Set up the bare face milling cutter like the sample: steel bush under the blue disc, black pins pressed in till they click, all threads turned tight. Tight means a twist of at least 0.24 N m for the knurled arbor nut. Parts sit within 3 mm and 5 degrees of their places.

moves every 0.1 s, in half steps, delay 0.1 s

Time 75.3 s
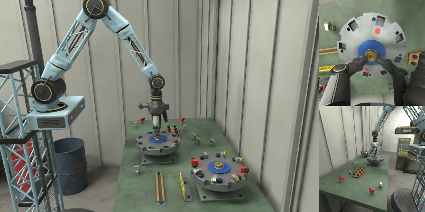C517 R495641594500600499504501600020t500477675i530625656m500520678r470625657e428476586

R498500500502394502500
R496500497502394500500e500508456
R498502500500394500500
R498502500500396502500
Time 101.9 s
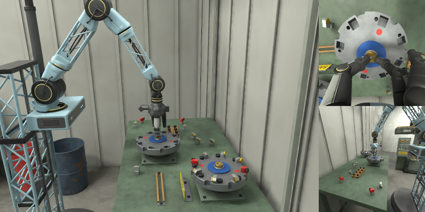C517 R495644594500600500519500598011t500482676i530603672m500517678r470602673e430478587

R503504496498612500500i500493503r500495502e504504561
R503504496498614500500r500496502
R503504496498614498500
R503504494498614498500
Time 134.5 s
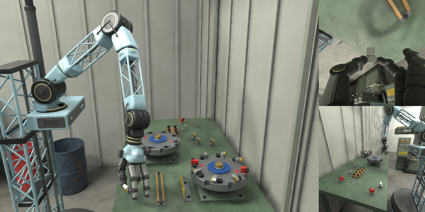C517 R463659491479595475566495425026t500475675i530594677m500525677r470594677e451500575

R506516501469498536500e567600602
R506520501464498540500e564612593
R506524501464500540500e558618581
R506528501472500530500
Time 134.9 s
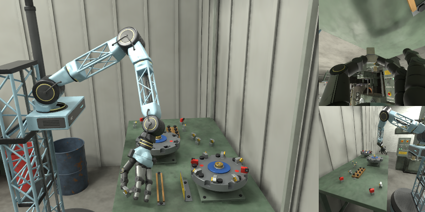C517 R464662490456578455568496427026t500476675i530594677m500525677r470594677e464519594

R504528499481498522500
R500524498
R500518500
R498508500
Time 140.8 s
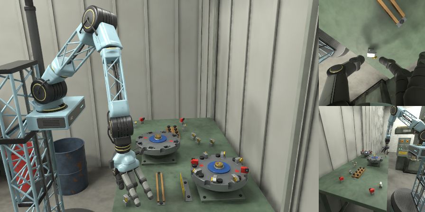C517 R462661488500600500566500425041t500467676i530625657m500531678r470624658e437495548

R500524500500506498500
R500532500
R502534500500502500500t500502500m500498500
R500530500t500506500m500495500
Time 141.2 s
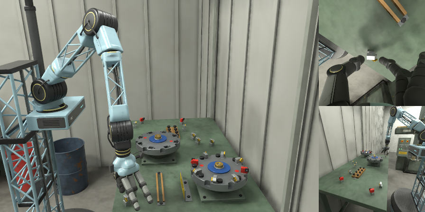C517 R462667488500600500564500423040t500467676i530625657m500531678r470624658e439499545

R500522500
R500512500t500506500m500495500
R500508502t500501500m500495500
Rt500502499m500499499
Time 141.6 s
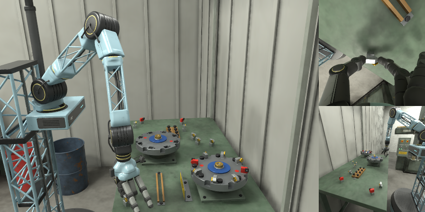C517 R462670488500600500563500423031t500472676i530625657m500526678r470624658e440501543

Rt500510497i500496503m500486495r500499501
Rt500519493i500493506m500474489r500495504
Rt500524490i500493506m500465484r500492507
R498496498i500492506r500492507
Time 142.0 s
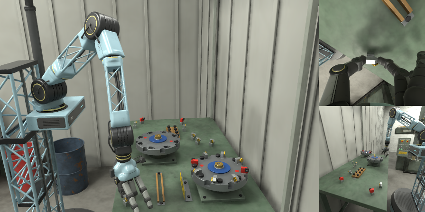C517 R462671488500600500563500423027t500474675i530620661m500524677r470620661e440501543

R498486500t500523491i500492506r500492506
R501472504500502500500i500492506r500492506
R507456523500510500500i500492505
R514446544500516500500i500492505r500498501
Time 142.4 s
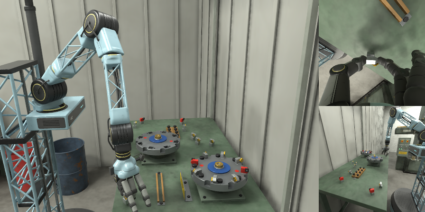C517 R462667489500600500562500422026t500475675i530611668m500524677r470609670e439499544

R521440569500526500500i500492505
R526438590502534500500i500492505
R527444599502536500500i500493504r500497502
R527450599500536500500i500496502r500495503e477456578
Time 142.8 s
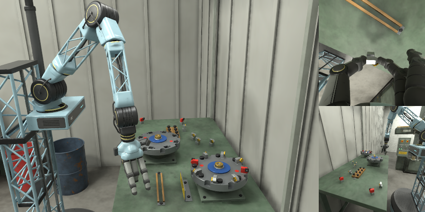C517 R467654505501600500544500410026t500475675i530601674m500524677r470608670e438490561

R527456599500538502500e464456556
R527458601502538502500i500498500r500498501e462458545
R529462601502538502500i500498501r500499501e462464541
R529466597502536500500i500497501r500499501e466468540
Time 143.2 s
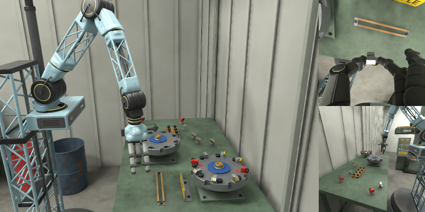C517 R474644529500600500514500401026t500475675i530597675m500524677r470603673e429478577

R528468595502536500500i500497501r500499500e475476551
R527470597502536500500r500503498e483482564
R529474599500536500500m500465484r500503498e488490573
R528480595500536500500r500499500
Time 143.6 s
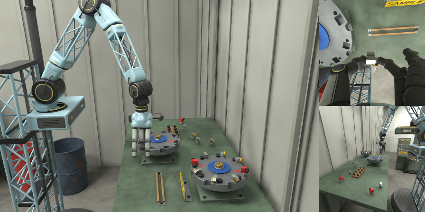C517 R479638547500600500490500400026t500475675i530594676m500524677r470604673e425474587

R526488588502534500500r500498501
R523500572502528500500
R514516544500516500500r500497501
R507524523500508500500
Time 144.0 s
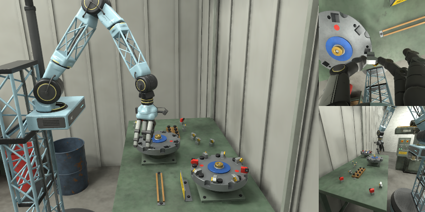C517 R484638565500600500467500406026t500475675i530594676m500524677r470602673e425475602

R501522506
R500514500r500496502
hold
hold
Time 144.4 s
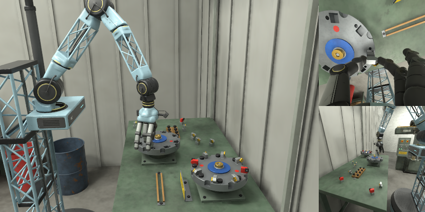C517 R485641566500600500466500406026t500475675i530594676m500524677r470597675e428477602

hold
R500502500
R501504504498496502500
R501506504
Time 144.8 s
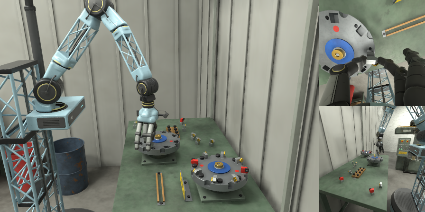C517 R485642566500600500466500406026t500475675i530594676m500524677r470596676e428477602

R501508504
R500512500
R500512498
R500510500
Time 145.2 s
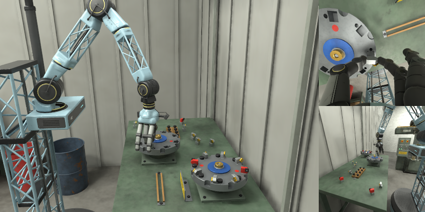C517 R485644567499600499467499406026t500475675i530594676m500524677r470596676e429478603

R500508500
R498510500
R500510500
R500510502
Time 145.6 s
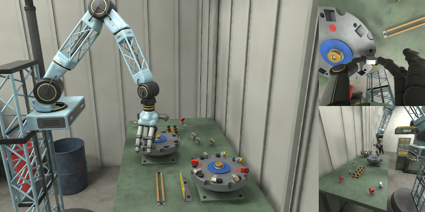C517 R485646567499600499467499406026t500475675i530594676m500524677r470596676e431479603

R500510500
R500510500
R500510500
R498510500
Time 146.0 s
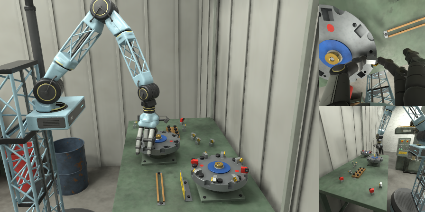C517 R485649567499600499467499405026t500475675i530594676m500524677r470596676e433481602

R500508500
R500498500
hold
hold
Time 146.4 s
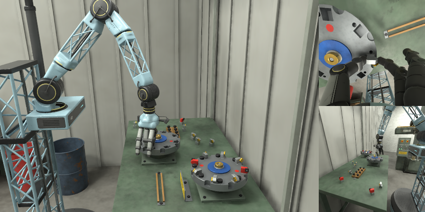C517 R485649567500600499467499406026t500475675i530594676m500525677r470596676e433481602

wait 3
Rt500513496m500478492r500499500
Rt500502499m500496499r500499500
R500498500t500499500m500501500r500501500
Rr500501500
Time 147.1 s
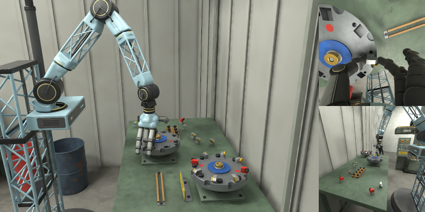C517 R485649567499600499467499406028t500474675i530594676m500525678r470595676e433481602

hold
Rt500499500m500500499
Rt500497500m500502500
Rt500497500
R500496500
R498488500t500498500i500511494r500510494
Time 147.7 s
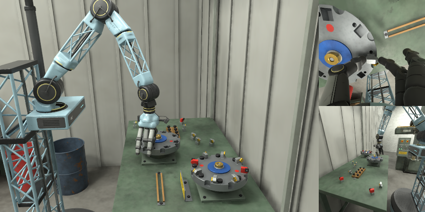C517 R485649567499600499467499406035t500471675i530594676m500529678r470596676e433481602

R498474500t500497500i500520489m500501500r500516490
R501448504i500520489m500502500r500516490
R506428513500498500500i500515490r500516489
R515422536500496500500i500512491r500512491
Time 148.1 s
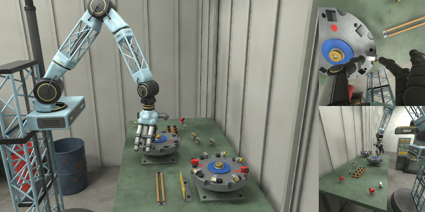C517 R485643567500600499467499406038t500468675i530611667m500530678r470609668e429478604

R528428564498492502500t500499500i500509493r500510493
R542446591498490502500i500506495r500506495
R550468606498488502500r500504497
R555486612498488502500
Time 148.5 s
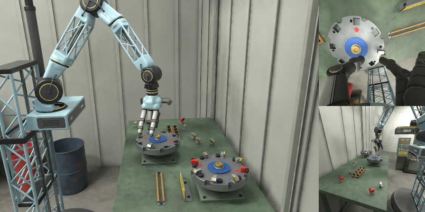C517 R491628580500600498472498404040t500467675i530624658m500531678r470623658e419472612

R555498613498488502500i500503497
R553508614498488500500
R553514612498486500500
R553518612498486500500
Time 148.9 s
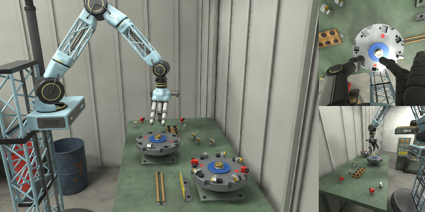C517 R504627607499600495482495402040t500467676i530621660m500531678r470625657e422479628

R553522612498488500500
R552526610498488500500
R552530608500488498500i500504496
R552534608500488498500
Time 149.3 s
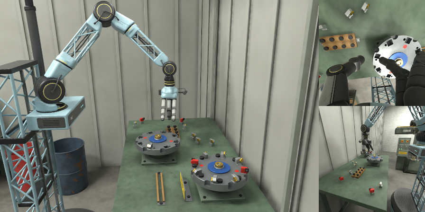C517 R514631628499600493490493401040t500467676i530622660m500531678r470625657e426486637

R552536608498488498500
R550538608498488498500i500503497
R550542608498488498500
R550546606498490500500
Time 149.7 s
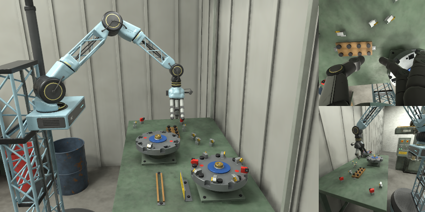C517 R525639652500600492499492400040t500467676i530621660m500531678r470625657e433499649

R549548602500490500500
R544552593500490498500i500503497
R538552580501490496500
R526550558500492498500
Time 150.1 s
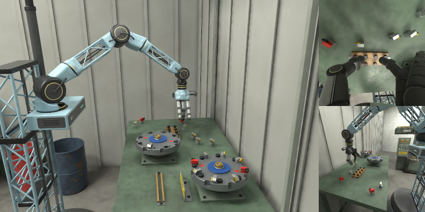C517 R535650674500600490507490401040t500467676i530621661m500531678r470625657e440517659

R518542533500496498500i500503497
R509530511
R502518502i500503497
R500508498i500503497
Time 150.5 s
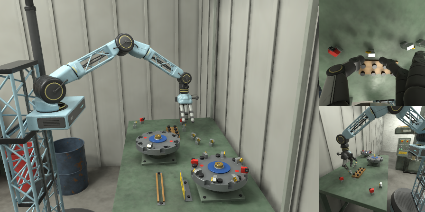C517 R540659683501599490510490401040t500467676i530619662m500531678r470625657e444528664

Ri500503497
Ri500503497
hold
Ri500505496
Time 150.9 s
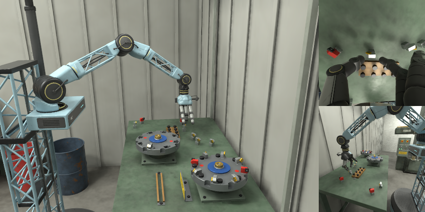C517 R540660683501600490510490401040t500467676i530616664m500531678r470625657e444529663

R496504499
R492508499
R492516499i500505496
R494524499i500504496
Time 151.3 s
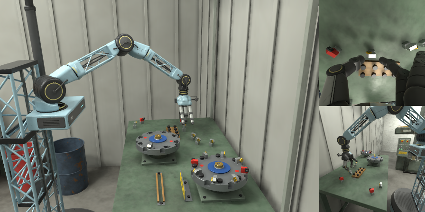C517 R539662683501600490510490401040t500467676i530621661m500531678r470625657e444529664

R496532497
R498534500t500501500i500503497m500499500
R498530500t500504500m500495500
R500524500
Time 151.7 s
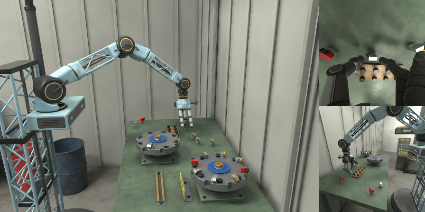C517 R538668683501599490510490401040t500467676i530620661m500530678r470625657e445532664

R500514500t500504500m500496500
R500508500t500504500m500496500
Rt500504500m500495500
Rt500501500m500501500
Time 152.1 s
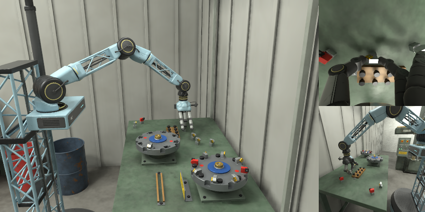C517 R538671682501600490510490401031t500472675i530621661m500526678r470625657e445534665

Rt500507498i500502498m500487496r500498502
Rt500516495i500499501m500474490r500495505
Rt500522491i500495504m500464483r500491507
Rt500522491i500493505m500466484r500491507
R500492500t500524491i500492506m500466485r500492506
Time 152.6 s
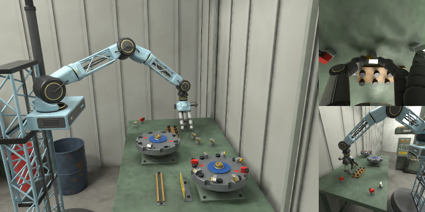C517 R538671683501600490510490401026t500473675i530617664m500523677r470618663e445534665

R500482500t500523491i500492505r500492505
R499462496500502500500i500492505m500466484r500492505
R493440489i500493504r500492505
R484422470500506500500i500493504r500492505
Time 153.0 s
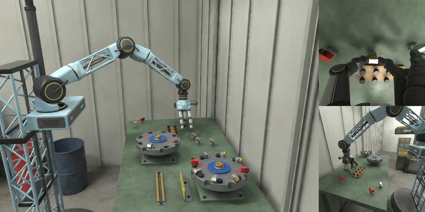C517 R538668682501600490509490401026t500474675i530608670m500523677r470609669e444532664

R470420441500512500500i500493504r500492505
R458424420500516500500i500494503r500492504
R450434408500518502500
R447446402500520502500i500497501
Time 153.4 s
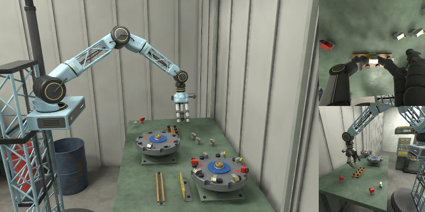C517 R532652672501600490502490400025t500474675i530600674m500523677r470600674e438515660

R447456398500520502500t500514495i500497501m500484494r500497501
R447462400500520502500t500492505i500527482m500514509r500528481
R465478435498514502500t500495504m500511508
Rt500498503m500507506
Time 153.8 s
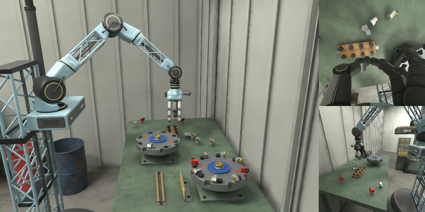C517 R521641651500600491487491401000t500485673i530602673m500505672r470601673e431498651

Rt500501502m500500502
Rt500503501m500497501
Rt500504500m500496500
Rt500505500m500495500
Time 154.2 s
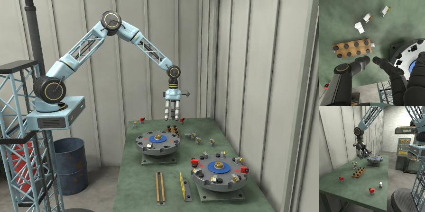C517 R519640648499600490485490402005t500483676i530624658m500512678r470624657e430497650

Rt500498500m500505500
Rt500494500m500510500
Rt500490500m500513500
Rt500488500m500512500
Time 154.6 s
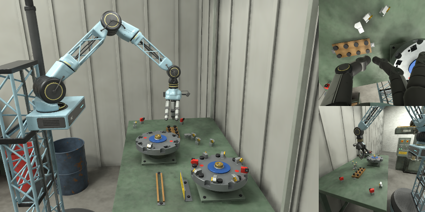C517 R519640648499599490485490402006t500484676i530624657m500513678r470625657e430497650

Rt500488500m500512500
Rt500489500m500510500
Rm500507500
hold
